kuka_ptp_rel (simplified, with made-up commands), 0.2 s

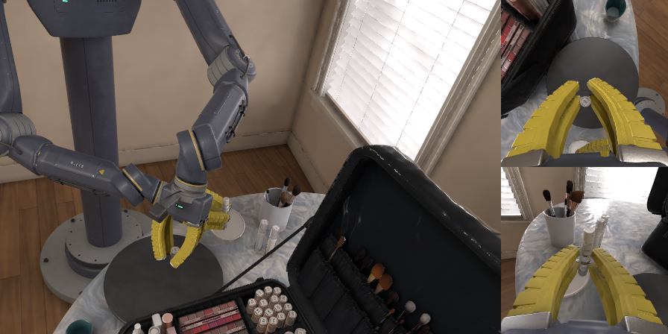R joints 30 6 -49 74 -121 22 -45, 670 151 818, 55 80 -24, 82 -57 0, 14. L joints 64 6 -67 56 -142 82 -34, 761 -34 855, 21 -29 -93, -81 -59 0, 12. Camera 1237 -258 1505, -63 50 -60, 52 84 16

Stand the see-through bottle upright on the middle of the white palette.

R: PTP_REL {A1 -3.00, A2 -2.62, A3 1.79, A4 1.43, A5 -8.10, A6 0.95, A7 3.55}
R: GRIP(0.0)
L: PTP_REL {A1 -1.59, A2 -2.32, A3 -0.25, A4 -4.20, A5 0.44, A6 -3.06, A7 -1.18}
L: GRIP(0.0)
